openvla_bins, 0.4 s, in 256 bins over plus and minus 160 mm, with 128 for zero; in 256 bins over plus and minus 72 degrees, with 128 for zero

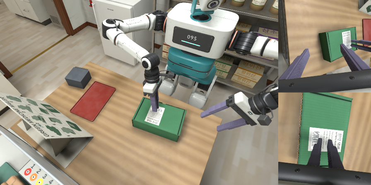R 84 78 844, 14 81 57, -40 57 -72, 16. L 303 121 686, -55 44 71, -76 -61 -22, 90. Base. Camera 1620, -4 -63 -77

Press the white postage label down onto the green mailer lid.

124 142 131 144 135 118 32 128 128 128 128 128 128 180 128 128 128
